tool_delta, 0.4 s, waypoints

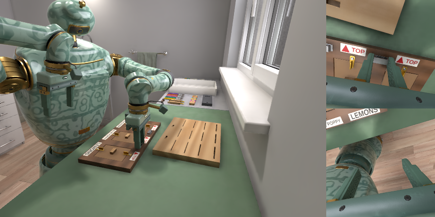R -337 209 570, -15 99 4, -27 0 -96, 84. L -77 342 581, 1 100 0, -25 1 -97, 28. Base. Camera 377, 1 34 94, 100 -2 0

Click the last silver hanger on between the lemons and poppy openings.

R500500500 L500500507500500500472 B500500500
